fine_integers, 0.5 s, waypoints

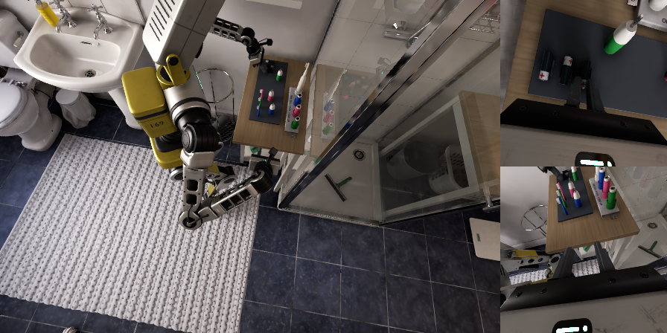R 288 -247 136, 44 69 -58, 84 -54 0, 39. L 513 264 25, 43 -26 -86, -51 -86 0, 12. Base. Camera 42 -573 973, 18 32 -93, 93 -37 5
28782,-24725,13556,-21503,-11815,-11170,3900,51333,26405,2490,28034,-7785,7561,1209,0,0,0

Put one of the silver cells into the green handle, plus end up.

28783,-24723,13558,-21503,-11816,-11170,3900,51395,25215,7297,27826,-5402,7512,42,-7,0,0
